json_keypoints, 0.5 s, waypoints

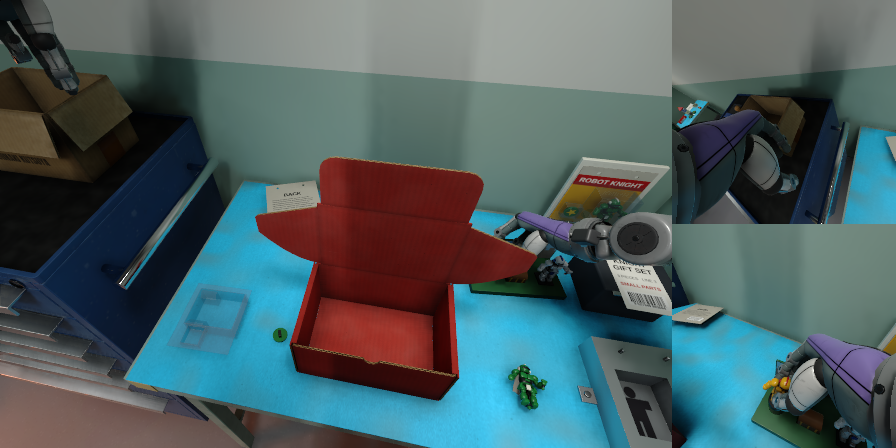R 474 -361 72, 5 46 -89, 99 -12 0, 16, tips 15 29 124, 24 58 126, 6 61 125, -10 42 56. L 630 285 372, -12 -8 -99, -84 -52 15, 34, tips 15 -22 124, 23 -71 126, 6 -71 125, -10 -40 66. Base. Head -8 47. Camera 147 -11 556, 68 -9 -73, -14 -99 0
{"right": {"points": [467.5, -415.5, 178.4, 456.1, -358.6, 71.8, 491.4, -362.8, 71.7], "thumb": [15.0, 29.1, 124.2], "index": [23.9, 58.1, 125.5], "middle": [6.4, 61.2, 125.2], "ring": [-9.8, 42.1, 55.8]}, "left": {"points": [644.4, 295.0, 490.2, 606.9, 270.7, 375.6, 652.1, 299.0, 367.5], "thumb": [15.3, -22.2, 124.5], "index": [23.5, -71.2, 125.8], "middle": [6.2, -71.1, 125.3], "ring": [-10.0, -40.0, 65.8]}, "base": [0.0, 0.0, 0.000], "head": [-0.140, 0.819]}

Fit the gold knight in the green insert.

{"right": {"points": [470.3, -415.9, 168.3, 465.4, -359.9, 61.8, 486.1, -362.1, 61.7], "thumb": [16.1, 41.3, 121.3], "index": [23.0, 50.7, 123.8], "middle": [6.1, 55.8, 123.2], "ring": [-9.8, 42.1, 55.7]}, "left": {"points": [644.5, 293.6, 490.3, 606.0, 269.8, 375.9, 651.2, 298.8, 367.6], "thumb": [15.1, -21.4, 124.4], "index": [23.2, -70.7, 125.7], "middle": [6.2, -71.0, 125.3], "ring": [-10.0, -40.4, 65.4]}, "base": [-0.1, -0.1, 0.000]}
